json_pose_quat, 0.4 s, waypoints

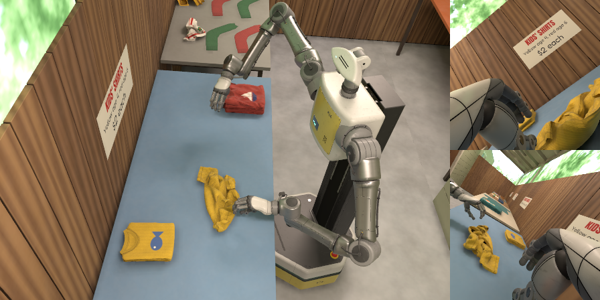R 494 -360 221, 26 34 -90, 54 73 43, 39, tips 14 23 134, 25 78 135, 6 79 135, -12 79 132. L 521 163 85, 67 -20 -71, -68 21 -70, 28, tips 15 -28 134, 25 -73 135, 6 -73 135, -12 -73 131. Base. Camera 877 1109 1590, -19 -64 -74, -97 23 4
{"right": {"position": [0.494, -0.360, 0.221], "rotation": [0.070, 0.307, 0.926, 0.207], "gripper": 0.039, "thumb": [0.014, 0.023, 0.134], "index": [0.025, 0.078, 0.135], "middle": [0.006, 0.079, 0.135], "ring": [-0.012, 0.079, 0.132]}, "left": {"position": [0.521, 0.163, 0.085], "rotation": [0.227, -0.549, 0.745, -0.304], "gripper": 0.028, "thumb": [0.015, -0.028, 0.134], "index": [0.025, -0.073, 0.135], "middle": [0.006, -0.073, 0.135], "ring": [-0.012, -0.073, 0.131]}, "base": [0.000, 0.000, 0.000]}

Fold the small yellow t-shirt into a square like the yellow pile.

{"right": {"middle": [0.006, 0.078, 0.135], "ring": [-0.011, 0.079, 0.131]}, "left": {"position": [0.522, 0.162, 0.082], "rotation": [0.226, -0.551, 0.745, -0.302], "gripper": 0.029, "middle": [0.006, -0.074, 0.135], "ring": [-0.011, -0.073, 0.131]}}
